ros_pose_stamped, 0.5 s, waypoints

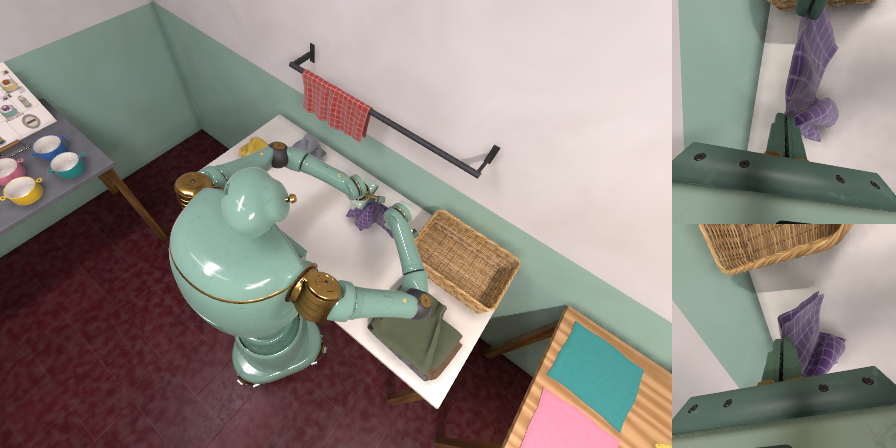R 573 -212 206, 57 14 -81, -82 -1 -58, 2. L 572 -84 201, 56 -13 -82, -82 0 -57, 2. Base. Camera -155 -414 1288, 43 29 -86, 64 -77 6
right_pose: {position: {x: 0.5735, y: -0.2124, z: 0.2060}, orientation: {x: -0.691, y: 0.654, z: -0.166, w: 0.259}}
right_gripper: {position: 0.0020}
left_pose: {position: {x: 0.5720, y: -0.0841, z: 0.2012}, orientation: {x: -0.661, y: 0.687, z: -0.253, w: 0.165}}
left_gripper: {position: 0.0018}
base: {forward: 0.0000, left: 0.0000, turn_left: 0.000}

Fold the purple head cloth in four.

right_pose: {position: {x: 0.5922, y: -0.2406, z: 0.1921}, orientation: {x: -0.623, y: 0.694, z: -0.229, w: 0.281}}
right_gripper: {position: 0.0000}
left_pose: {position: {x: 0.6109, y: -0.1134, z: 0.1879}, orientation: {x: -0.589, y: 0.725, z: -0.308, w: 0.179}}
left_gripper: {position: 0.0000}
base: {forward: 0.0000, left: 0.0002, turn_left: 0.000}
